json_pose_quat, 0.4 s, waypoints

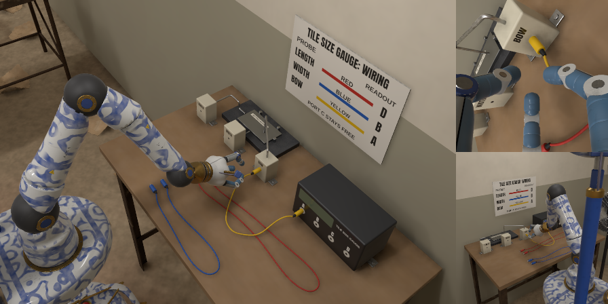R 618 -111 90, 83 5 -56, -56 -3 -83, 28, tips 0 -22 147, 19 11 146, -19 11 147. Base. Camera 25 -820 1166, 42 53 -73, 80 -61 1
{"arm": {"position": [0.618, -0.111, 0.090], "rotation": [0.344, -0.643, 0.605, -0.320], "gripper": 0.028, "thumb": [0.000, -0.022, 0.147], "index": [0.019, 0.011, 0.146], "middle": [-0.019, 0.011, 0.147]}, "base": [0.000, 0.000, 0.000]}

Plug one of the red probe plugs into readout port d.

{"arm": {"position": [0.604, -0.089, 0.081], "rotation": [0.412, -0.770, 0.432, -0.226], "thumb": [0.000, -0.022, 0.146], "index": [0.018, 0.011, 0.146]}}
